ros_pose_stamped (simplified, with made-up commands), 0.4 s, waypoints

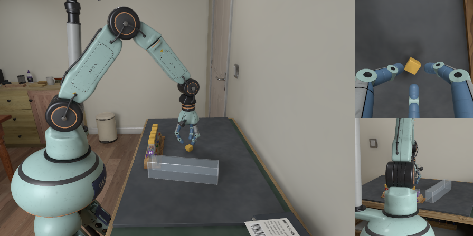R 428 158 67, 1 0 -100, -64 77 -1, 41, tips 0 -28 147, 25 14 147, -24 14 146. Base. Camera 383 -762 529, -1 93 -36, 100 0 -2
pose: {position: {x: 0.4283, y: 0.1583, z: 0.0671}, orientation: {x: -0.341, y: 0.940, z: -0.003, w: 0.003}}
gripper: {position: 0.0407}
thumb: {thumb_x: 0.0000, thumb_y: -0.0282, thumb_z: 0.1466}
index: {index_x: 0.0250, index_y: 0.0140, index_z: 0.1469}
middle: {middle_x: -0.0244, middle_y: 0.0142, middle_z: 0.1462}
base: {forward: 0.0000, left: 0.0000, turn_left: 0.000}

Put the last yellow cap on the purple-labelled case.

pose: {position: {x: 0.4294, y: 0.1565, z: 0.0532}, orientation: {x: -0.340, y: 0.940, z: -0.003, w: 0.004}}
thumb: {thumb_x: 0.0000, thumb_y: -0.0280, thumb_z: 0.1467}
index: {index_x: 0.0249, index_y: 0.0138, index_z: 0.1470}
middle: {middle_x: -0.0242, middle_y: 0.0142, middle_z: 0.1463}
base: {forward: 0.0000, left: 0.0001, turn_left: 0.000}
